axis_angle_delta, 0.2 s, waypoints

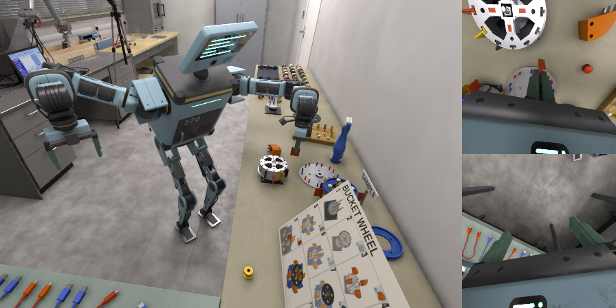R 274 -577 240, 0 0 -100, 0 100 0, 110. L 577 211 129, 0 0 -100, -52 85 0, 3. Base. Camera 1066 -607 708, -62 54 -57, 64 77 3

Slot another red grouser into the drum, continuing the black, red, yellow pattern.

right position: 0.0 0.0 0.0; rotation: 0.74 -0.66 0.12 0.1
left position: 1.8 -4.2 -0.5; rotation: 0.00 0.00 1.00 9.5; gripper: 0.0
base: 0.0 0.0 0.0
